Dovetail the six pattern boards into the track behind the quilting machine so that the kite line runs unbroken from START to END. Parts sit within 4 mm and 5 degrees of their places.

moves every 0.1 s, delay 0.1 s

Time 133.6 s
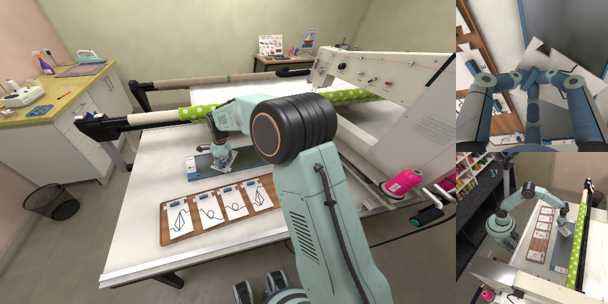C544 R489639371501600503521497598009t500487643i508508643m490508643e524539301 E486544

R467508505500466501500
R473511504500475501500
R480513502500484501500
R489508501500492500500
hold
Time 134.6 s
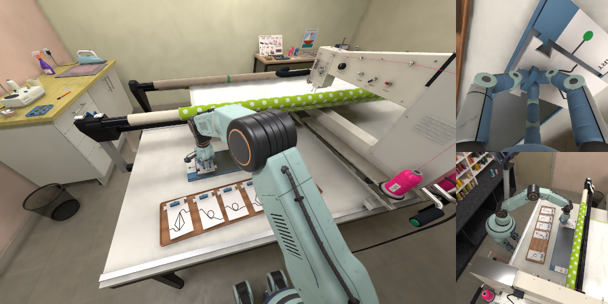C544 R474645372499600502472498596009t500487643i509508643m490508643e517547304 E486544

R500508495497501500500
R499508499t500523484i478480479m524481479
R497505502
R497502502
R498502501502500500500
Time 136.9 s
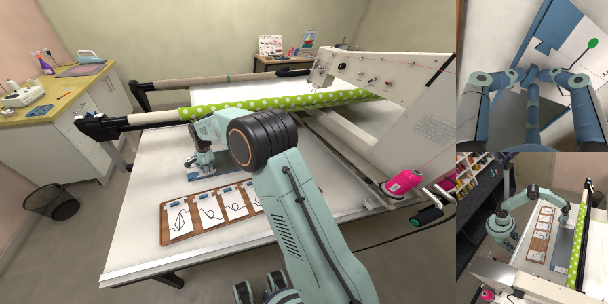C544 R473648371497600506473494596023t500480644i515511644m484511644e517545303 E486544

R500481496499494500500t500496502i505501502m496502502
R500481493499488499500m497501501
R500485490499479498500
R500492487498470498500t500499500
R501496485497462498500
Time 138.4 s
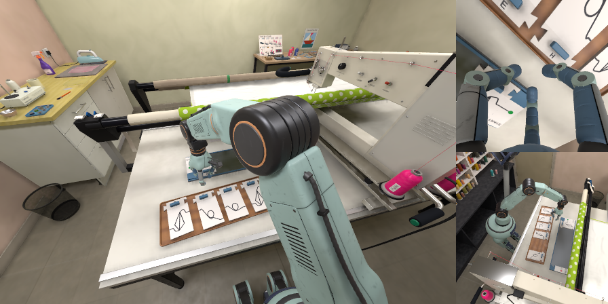C544 R475639347504599489426496433034t500475646i521513646m478513646e518536294 E486544

R501500482493452506500
R501500483493454506500
R500500484493457506500
R500501485493462506500
R500503486494467505500
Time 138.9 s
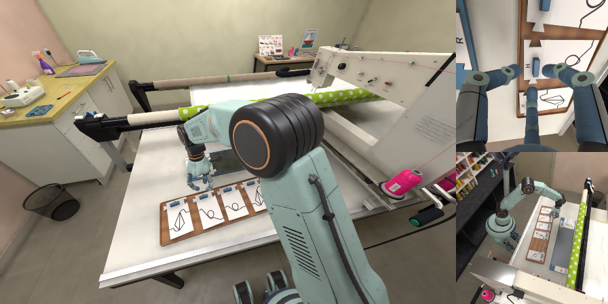C544 R475639338507598481504481402034t500475646i521513646m478513646e518534292 E486544

R500506486496476504500
R499509486497485503500
R499507492498493502500
R500503497
R500500500500500500500
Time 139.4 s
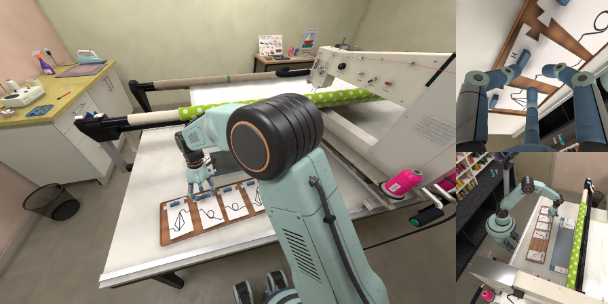C544 R475642332508597478537476410034t500475646i521513646m478513646e518534291 E486544

hold
R500501500
R501508502
R502515504500501499500
R502517504
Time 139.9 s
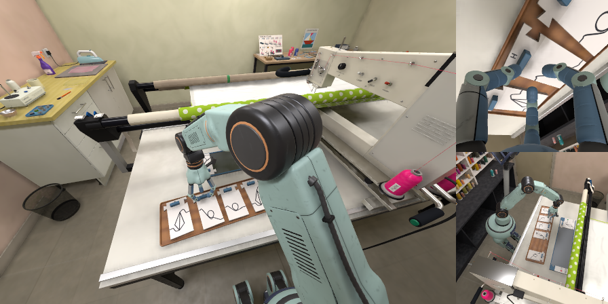C544 R475644332509597478536476410034t500475646i521513646m478513646e517536292 E486544

R501516502500501500500
R499514503
R498511505
R499508503
Rt500494503
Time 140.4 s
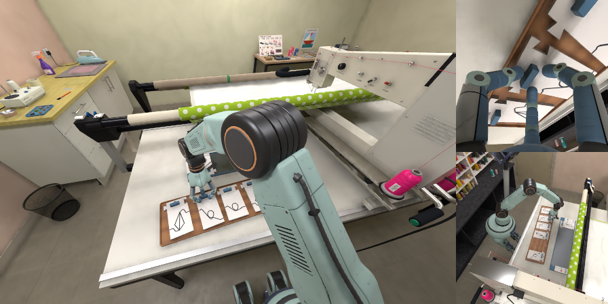C544 R475650335509597478535477409030t500481643i521513646m478513646e515539295 E486544

Rt500491504
Rt500490505m499500501
Rt500497505i495497500m504497501
Rt500504503i490494500m509494500
Rt500506503i490494500m508495500
Rt500499500i493496496m508495496
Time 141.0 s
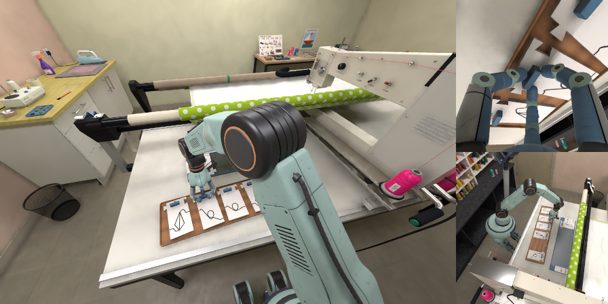C544 R475650335508597479535477409021t500487645i518511648m482511648e515539295 E486544

Rt500507495i481488487m520488487
Rt500517488i469481475m532481475
Rt500520487i467480473m533480473
Rt500521488m532480474
Rt500520488m530480475
hold
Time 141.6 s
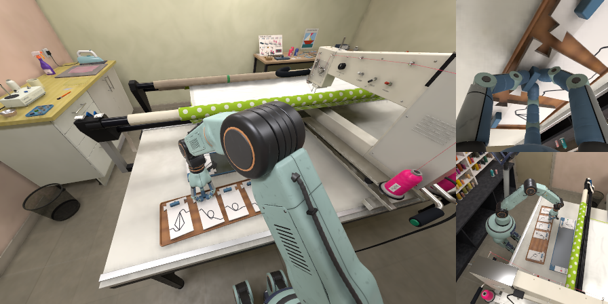C544 R475651334509597478535477409013t500489642i512510644m488510644e515539295 E486544

hold
R500498499502500501500
R500493499505500502500
R500487500508500503500
R500482503510502503500
R504479509509512502500
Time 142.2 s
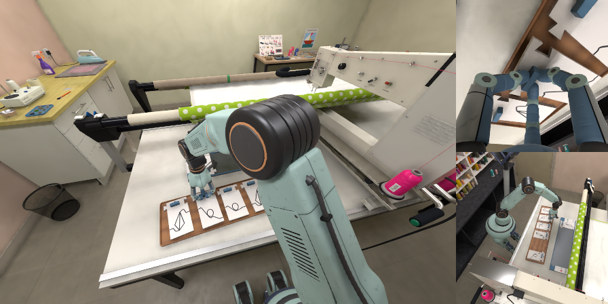C544 R475646335504599489535488407012t500488642i512509644m488509644e518533290 E486544

R508479515506525501500
R510484519504535501500
R511489520503542500500
R511494520502546499500
R511497521501549499500
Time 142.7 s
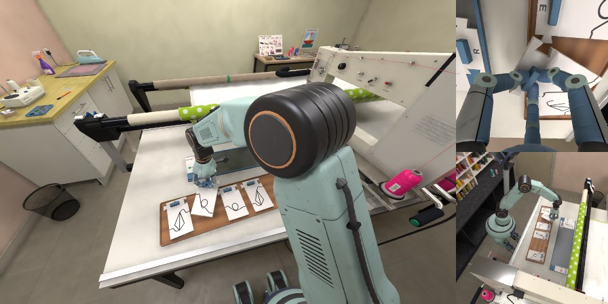C544 R480639345499600497469496405012t500488643i511509644m488509644e524530289 E486544

R511498521501551499500
R510499521500551500500
R510500521500552500500
R511501520501552500500
R511500520501551500500
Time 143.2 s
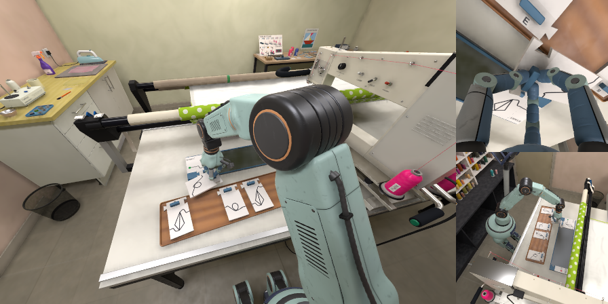C544 R486638356497600499404497472011t500488643i511509644m488509644e526532293 E486544

R511500520500551500500
R510500521500551500500
R510500521501551499500
R511501520501550499500
R510502519501546500500
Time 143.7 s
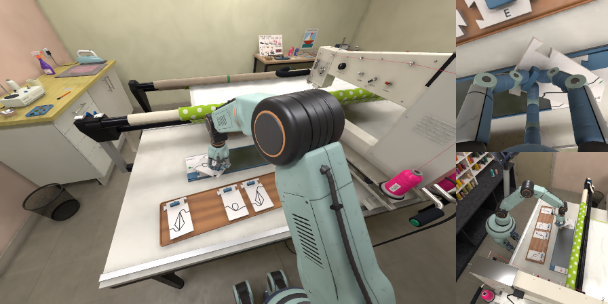C544 R491639368498600502422497562011t500488643i511509644m488509644e527536298 E486544

R509504518501541501500
R508507516500535500500
R507511514500527500500t500521487i473480477
R507515511501519500500
R504510506501510500500
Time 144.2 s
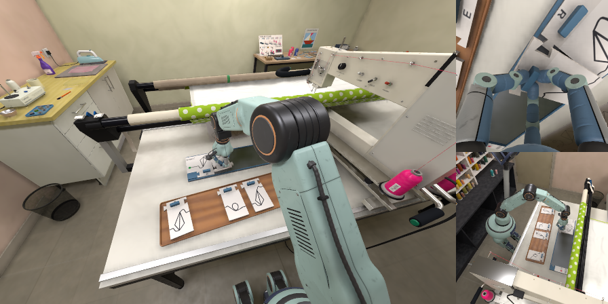C544 R496644376499600503471497595011t500488643i511509644m488509644e527541304 E486544

R501503502
hold
hold
R498502498504500502500
R496506497507500503500
R497507497
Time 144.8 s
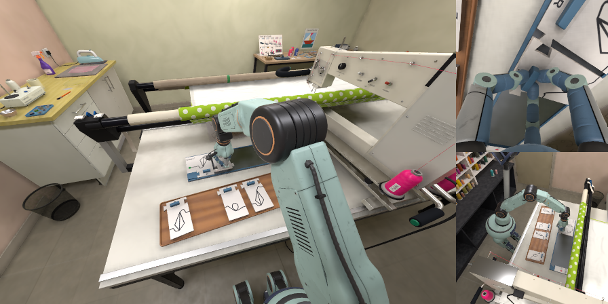C544 R496645377498600506473494596011t500488643i511509644m488509644e528541304 E486544

R498507500
R497505502
R497502502
R498503500502499501500
R500504499504499501500
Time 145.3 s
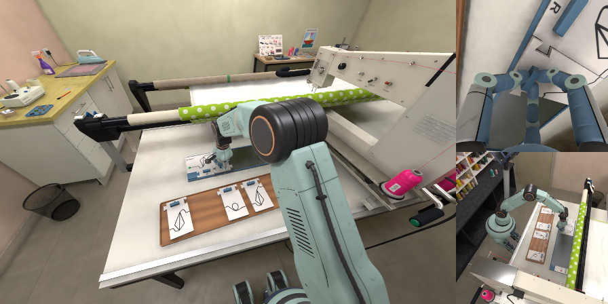C544 R494648377497599510473489596011t500488643i511509644m488509644e527541303 E486544

R500505498505500501500
R500506499504500501500
R500503500
hold
R500501500i474480476m528481476
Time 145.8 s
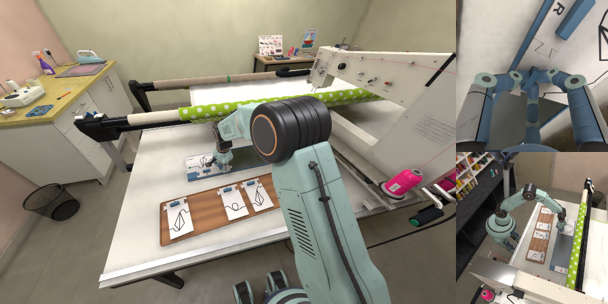C544 R494650377495599516473484595011t500488643i510509644m489509644e527540302 E486544

hold
Rt500517490i479484483m522485483
Rt500506497i492494495m508494495
R500500501t500499500i501500500m499500500
R500499501t500497500i502501500m498501500
Rt500496500i503502500m497502500
R500499500t500497500
R500497500
R500495500t500498501i504501500m497501500
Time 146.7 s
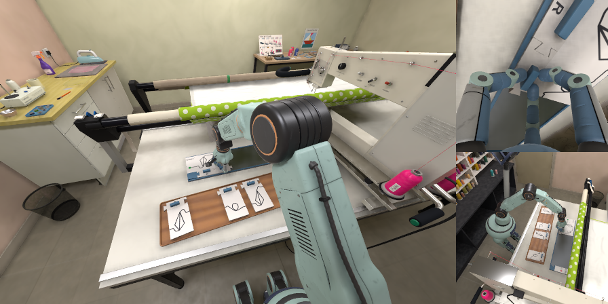C544 R494650377495599516473483595020t500483643i514511645m485511645e527539302 E486544

R500493500t500496502i505501501m496501501
R500489500t500494503i506501502m495501502
R500486499
R497482496500495499500t500496501i503501501m497501501
R492481492499488498500
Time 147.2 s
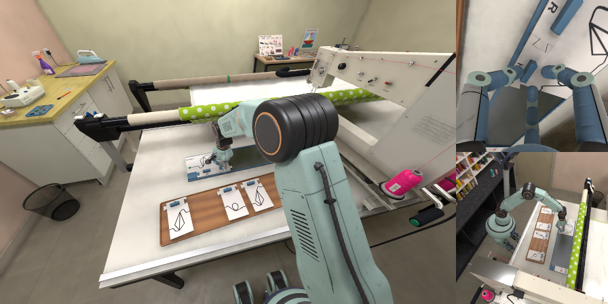C544 R494644376495599516472483594031t500477646i520512646m480512646e528536299 E486544

R487486486498478496500
R484492482497469494500i501500500
R481496479497462494500
R478498476496457494500
R478500474495453494500
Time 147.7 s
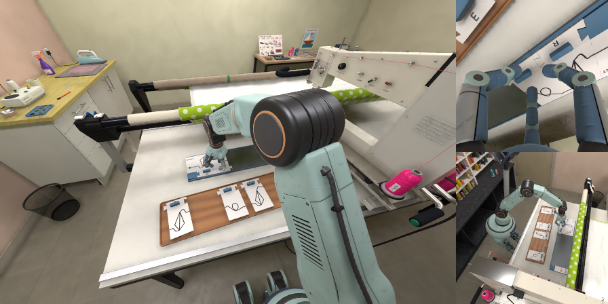C544 R486638367497599510426491566034t500475646i522513646m478513646e525534295 E486544

R477501474494451495500
R476500473494450497500
R476500473493450498500
R477500473493450498500
R476500474493450499500
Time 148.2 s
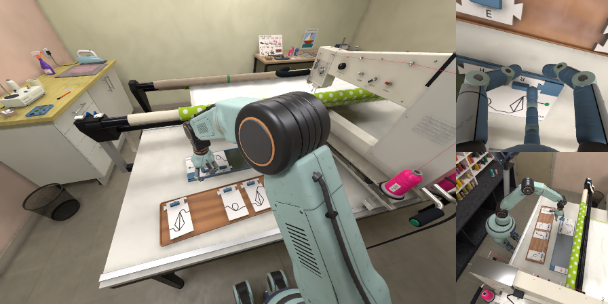C544 R473639352502600498402501480034t500475646i522513646m478513646e518535293 E486544

R476500474492451501500
R477500474492451502500
R477500474492451503500
R476500474491451504500
R477500475491453505500
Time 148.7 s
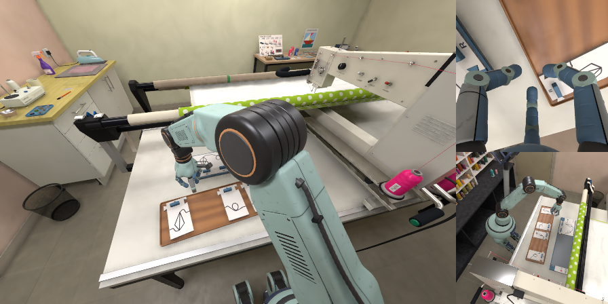C544 R460638337506599488458492410034t500475646i522513646m478513646e511538290 E486544

R479501476491456506500
R480502478492461506500
R480503481493467505500
R481507485495477504500
R482509489497487503500
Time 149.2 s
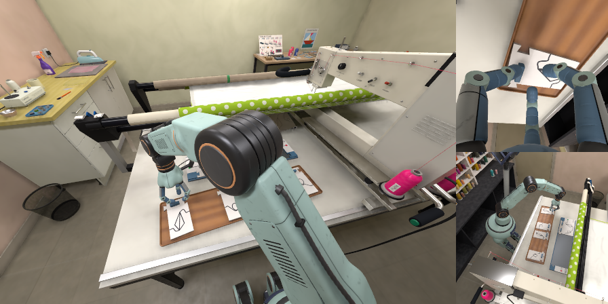C544 R449639325509597479530478407034t500475646i522513646m478513646e504542289 E486544

R490506494498494501500
R497502498
hold
hold
R501508503500502500500
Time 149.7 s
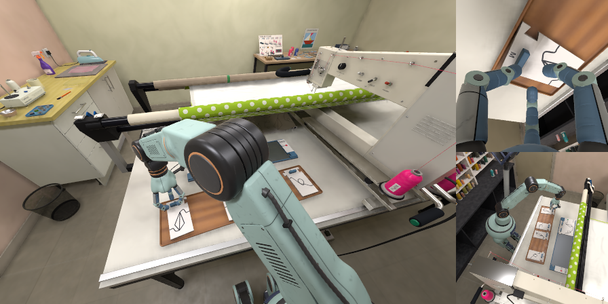C544 R445642322510597478538476411034t500475646i522513646m478513646e502544289 E486544

R502515505
R501517505500501500500
R500516503
R499514503
R498511504
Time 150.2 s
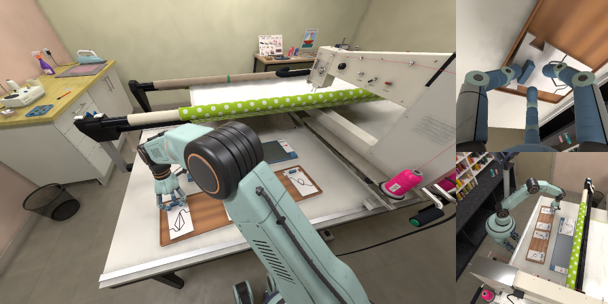C544 R446649324509597478537476410034t500475646i522513646m478513646e500548292 E486544

R499508503t500498502
R500506501t500494503
Rt500491504
Rt500489505
Rt500497504i495497500m505497500
Rt500505503i490494500m510494500
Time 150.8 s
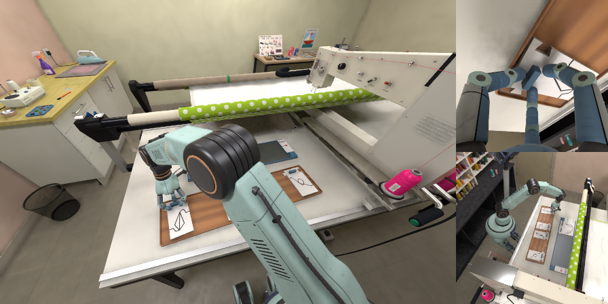C544 R445650326509597478537477410030t500481644i522513646m478513646e499549292 E486544

Rt500506503i490494500m510494500
Rt500500502i498499499m504497499
Rt500503497i486491491m514491491
Rt500513490i473483479m527483479
Rt500521485i465479471m534479471
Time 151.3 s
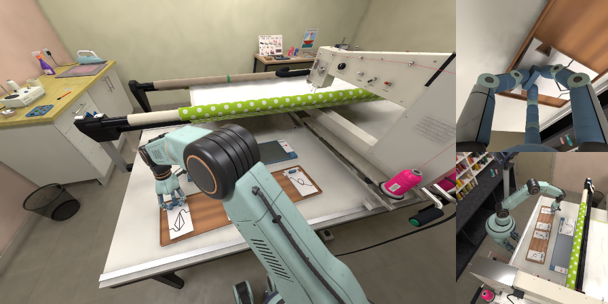C544 R445651326509597478537476410018t500487644i517511646m484511647e499549292 E486544

R500503500500501500500t500520487i468480474m532480473
Rt500520488i469480475
R500502500t500520488m530480475
hold
R500501500
R500498500502500501500
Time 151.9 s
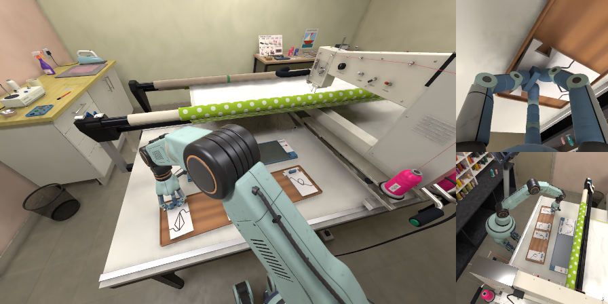C544 R445651326509597478536477410013t500489642i513510644m487510644e499549292 E486544

R500494500505500502500
R500487500508500503500
R501482502509501504500
R511480509508510503500
R523481517506521501500
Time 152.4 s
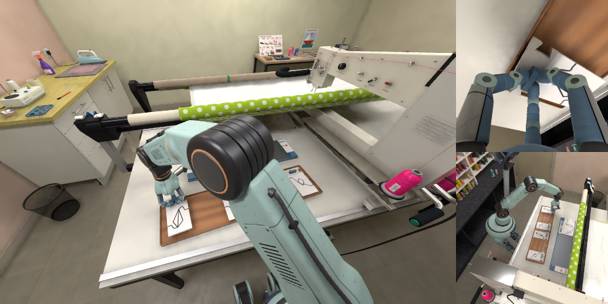C544 R447644328502600492531491405010t500487643i510509643m490509644e505539288 E486544

R532485524504532500500
R536489527503542500500
R537492529502548499500
R538495529501551499500
R538498529501552499500
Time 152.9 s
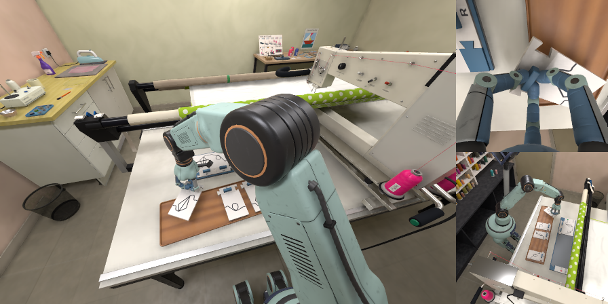C544 R466639342498600497454496411010t500487643i510509643m490508644e518533289 E486544

R538499529500553499500
R537499528500552499500
R536499528500552499500
R535500528500552499500
R536500528501553499500
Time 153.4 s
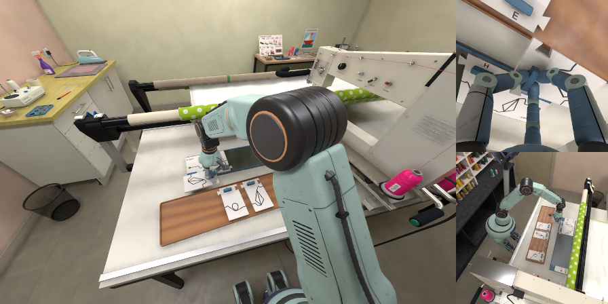C544 R486638358496600499401496490010t500487643i510509643m490508644e526533294 E486544

R536500528501553499500
R536500528500552500500
R536502528500551500500
R536504527501548499500
R532506524501542499500t500522486i474481477m527481477
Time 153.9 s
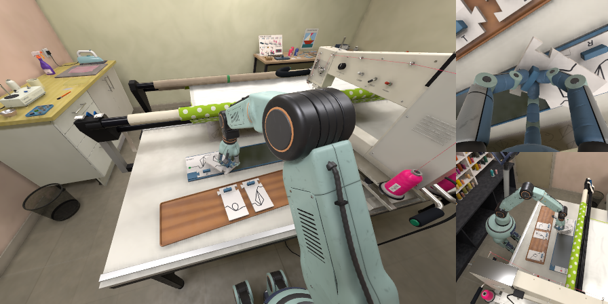C544 R506639374498600502436497576010t500487643i510509643m490508644e533536301 E486544

R528508522500536500500
R523512518500526500500
R518513514501516500500
R510508507501508500500
R503502502
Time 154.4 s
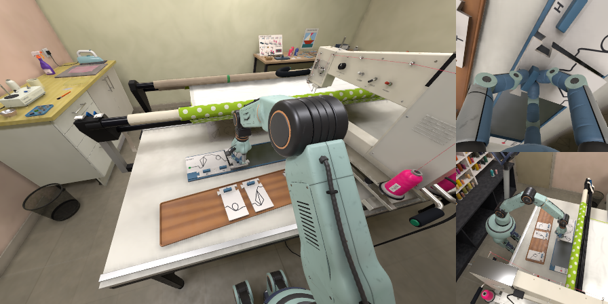C544 R517645383499600503474497597010t500487643i510508643m490508644e536541307 E486544

R500500500
hold
hold
R497502499500499500500
R495505498500498500500
R495507499
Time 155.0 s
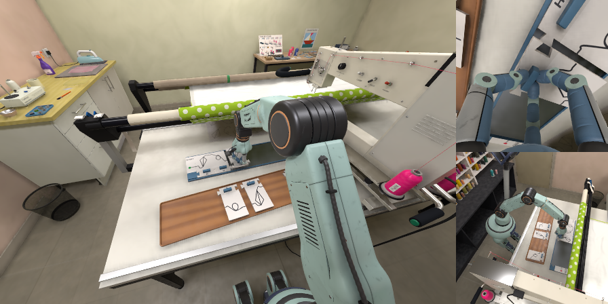C544 R516646383499600503473497596010t500487643i510508643m490508644e536542307 E486544

R497507500500500500500
R498505501
R497502502
R498503501502500501500
R500505499504500501500
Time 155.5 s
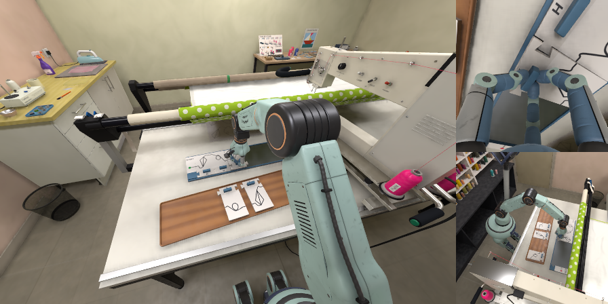C544 R515648383499600503473497596010t500487643i510509643m490508644e535543308 E486544

R500505498505500501500
R500505499504500501500
hold
hold
R500501500
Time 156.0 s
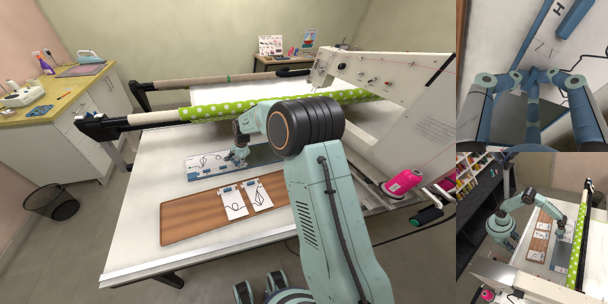C544 R515650383497600509473490596010t500487643i510509643m490508644e535541307 E486544

hold
Rt500518489i480485484m520485484
Rt500506497i492494496m508494496
R500500500t500499500i501500500m499500500
R500499501t500497500i502501500m498501500
Rt500496500i504502500m496502500
R500499500t500492501i507503501m492503501
R500497500t500490503i508503502m491503502
R500495500t500494502i507502502
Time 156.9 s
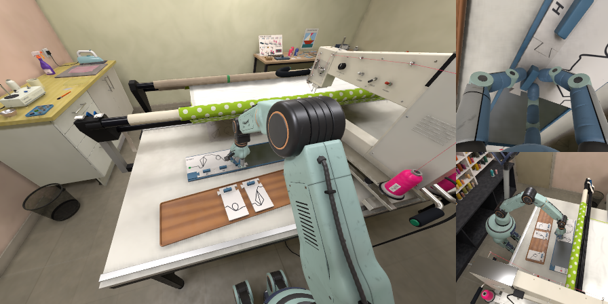C544 R515650383497600509473490596024t500480644i516512645m484511645e536541306 E486544

R500493500
R500489500
R501485499500501500500
R503482497500506500500t500499500
R506481494498513501500
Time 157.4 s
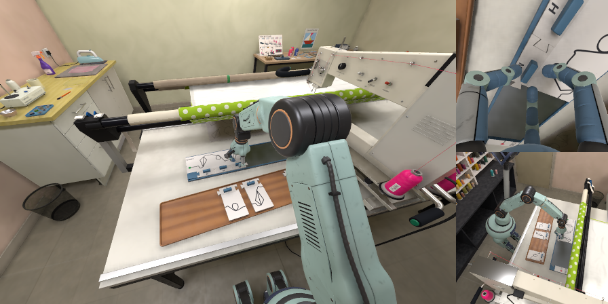C544 R515644382497600509474490596034t500475646i521513646m479513646e536538304 E486544

R510486490497524501500
R513492488496534501500
R515497486495542500500
R516498485494547500500
R517500483494550499500
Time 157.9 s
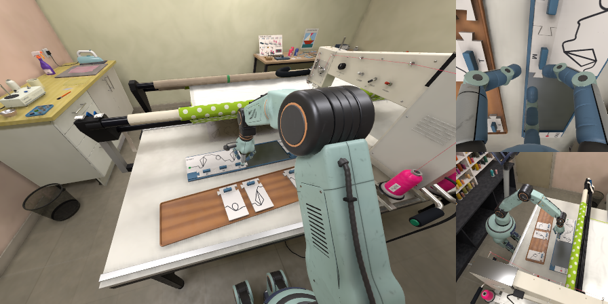C544 R522639376499600503533497594034t500474646i521513646m479513646e539534300 E486544

R517500483495552498500
R517499483495551496500
R518500483495552495500
R518500483496552494500
R517500483497551493500
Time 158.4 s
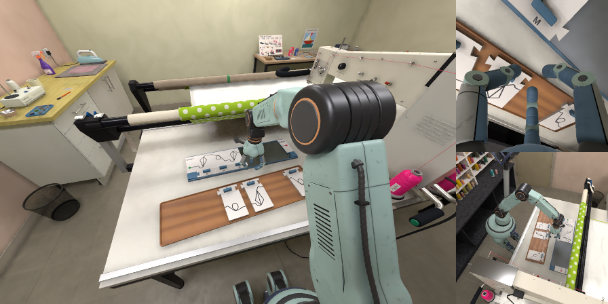C544 R532639366503600493597499525034t500474646i521513646m479513646e543531298 E486544

R517500483497551492500
R517500483497551492500
R517500484497550491500
R516500485497547490500
R514500486498541490500
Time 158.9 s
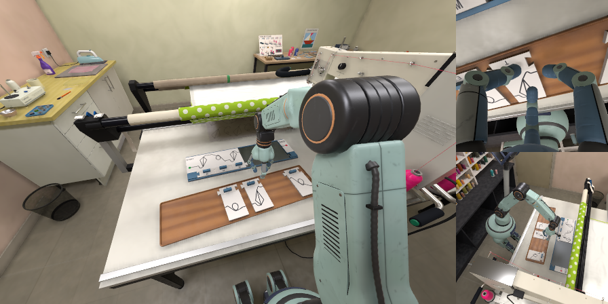C544 R541639357506598483575485436034t500474646i521513646m479513646e545529296 E486544

R514501487499536491500
R515503489499527493500
R516504491499518495500
R510503495499509498500
hold
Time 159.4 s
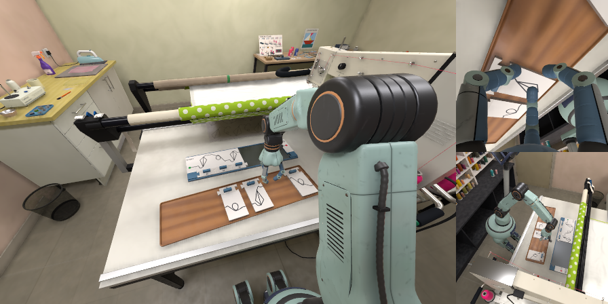C544 R549640351507597478530477408034t500474646i521513646m479513646e548528295 E486544

hold
hold
B500498500
B501494500
B502488500
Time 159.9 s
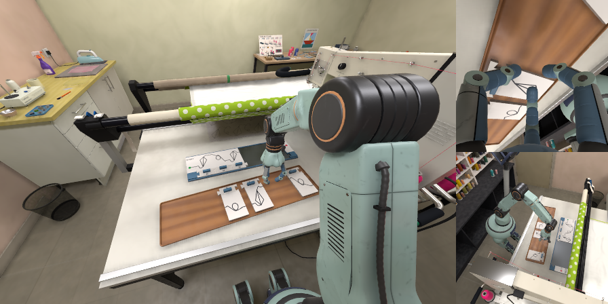C544 R550640351507597477530476408034t500474646i521513646m479513646e549528295 E486544

B503481500
B503475500
B504471500
B505468500
B505466500
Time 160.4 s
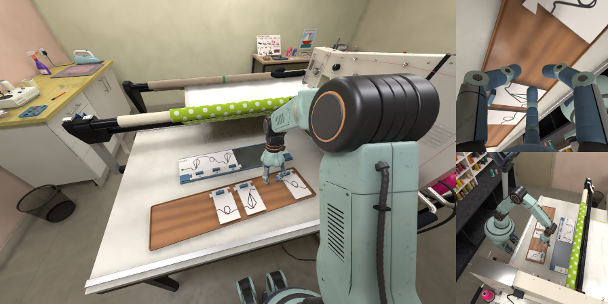C544 R549640351507597477530476408034t500474646i521513646m479513646e549528296 E486544

B505466500
R501500500 B505467499
B505469499
B504473500
B503477500
